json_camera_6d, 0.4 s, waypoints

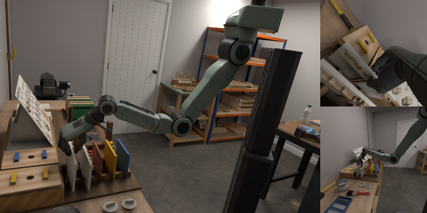R -382 192 994, -29 79 54, -85 4 -52, 9, tips 20 40 148, 28 69 151, 6 68 149, -16 66 146. Base. Camera 679, 15 -94 -29
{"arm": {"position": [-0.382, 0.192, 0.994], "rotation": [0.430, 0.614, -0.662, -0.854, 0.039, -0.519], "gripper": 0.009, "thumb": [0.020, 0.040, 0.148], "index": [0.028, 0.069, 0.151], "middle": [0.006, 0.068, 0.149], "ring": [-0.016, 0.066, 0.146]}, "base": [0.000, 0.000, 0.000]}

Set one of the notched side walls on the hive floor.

{"arm": {"position": [-0.389, 0.135, 1.005], "rotation": [0.427, 0.614, -0.663, -0.856, 0.039, -0.516], "gripper": 0.000, "thumb": [0.024, 0.071, 0.136], "index": [0.026, 0.047, 0.142], "middle": [0.006, 0.060, 0.146], "ring": [-0.016, 0.061, 0.143]}, "base": [0.000, 0.000, 0.000]}
